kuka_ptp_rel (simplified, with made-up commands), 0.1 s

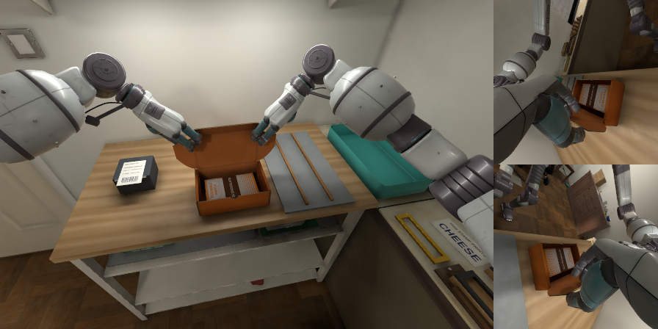R joints 89 42 -46 85 104 -88 -101, 792 -191 190, 37 26 -89, -61 79 -2, 37, tips 21 29 153, 30 87 155, 6 86 154. L joints 105 41 -72 88 112 -70 -94, 788 72 202, 38 -25 -89, 58 81 2, 37, tips 21 -29 153, 30 -86 154, 6 -87 154. Torso joints 417. Base. Head -11 42. Camera 225 -16 596, 73 -14 -67, -19 -98 0

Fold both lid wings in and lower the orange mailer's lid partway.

R: PTP_REL {A1 -0.84, A2 0.93, A3 0.12, A4 2.34, A5 -1.72, A6 3.01, A7 4.45}
R: GRIP(36.5)
L: PTP_REL {A1 0.53, A2 0.92, A3 -1.32, A4 2.19, A5 -2.19, A6 3.37, A7 5.31}
L: GRIP(36.3)
